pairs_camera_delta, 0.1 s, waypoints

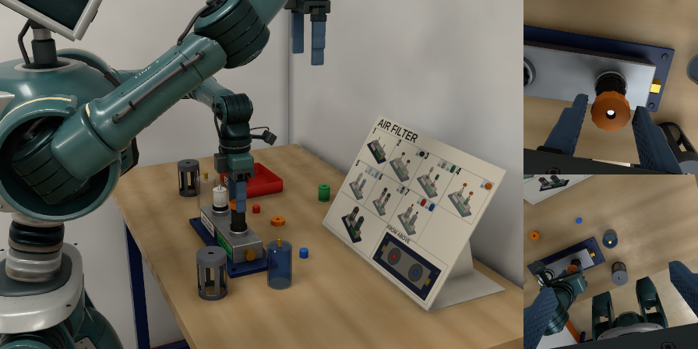R 82 -219 1110, 1 93 36, 22 35 -91, 110. L -53 60 1352, 2 93 36, 32 34 -88, 45. Base. Camera 674, -1 -93 -36

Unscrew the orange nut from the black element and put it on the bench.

R: position x=+0 y=+1 z=+0 | L: position x=+1 y=+0 z=+0 rotation rx=+0.4 ry=+23.0 rz=+9.2 | base forward=+0 left=+0 turn_left=+0.0
